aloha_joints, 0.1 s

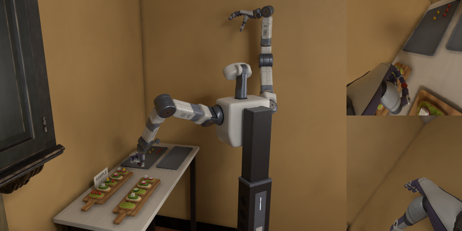R joints 148 19 -29 46 67 -102 11, 376 -179 955, 58 37 -72, 63 36 69, 96, tips 15 -12 123, 21 106 124, 4 106 125, -13 107 122, -28 104 102. L joints 40 121 -92 116 25 -5 77, 273 589 99, 1 0 -100, -96 -28 -1, 4, tips 18 -33 106, 18 -59 108, 7 -45 65, -10 -42 58, -21 -41 52. Torso joints 781. Base. Camera -1402 1080 871, 89 -39 -25, -41 -91 -2
[0.706, 2.106, -1.601, 2.021, 0.433, -0.094, 1.350, 0.04, 0.018, -0.033, 0.106, 0.018, -0.059, 0.108, 0.007, -0.045, 0.065, -0.010, -0.042, 0.058, -0.021, -0.041, 0.052, 2.580, 0.330, -0.510, 0.806, 1.177, -1.782, 0.188, 1.00, 0.015, -0.012, 0.123, 0.021, 0.106, 0.124, 0.004, 0.106, 0.125, -0.013, 0.107, 0.122, -0.028, 0.104, 0.102, 0.781, 0.000, 0.000, 0.000]

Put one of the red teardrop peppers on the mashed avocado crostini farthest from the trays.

[0.785, 2.189, -1.766, 1.937, 0.399, 0.054, 1.319, 0.00, 0.018, -0.035, 0.105, 0.019, -0.054, 0.106, 0.007, -0.045, 0.065, -0.010, -0.042, 0.058, -0.021, -0.041, 0.052, 2.579, 0.330, -0.510, 0.805, 1.177, -1.782, 0.187, 1.00, 0.015, -0.012, 0.123, 0.021, 0.106, 0.124, 0.004, 0.106, 0.125, -0.013, 0.107, 0.122, -0.028, 0.104, 0.102, 0.781, 0.000, 0.000, 0.000]
